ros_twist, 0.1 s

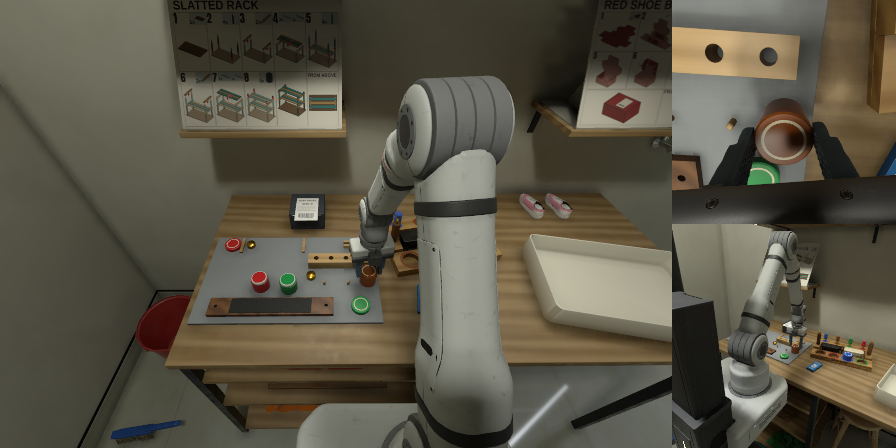R 509 57 62, -1 0 -100, 16 -99 0, 51. Base. Head 0 44. Camera 7 150 732, 72 0 -70, 0 -100 0

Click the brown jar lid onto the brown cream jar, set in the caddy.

twist: {linear: {x: 0.060, y: -0.140, z: 0.091}, angular: {x: 0.00, y: 0.00, z: -0.17}}
gripper: {position: 0.040}
cmd_vel: {linear: {x: 0.000, y: 0.000}, angular: {z: 0.00}}
head: {pan: 0.00, tilt: 0.00}
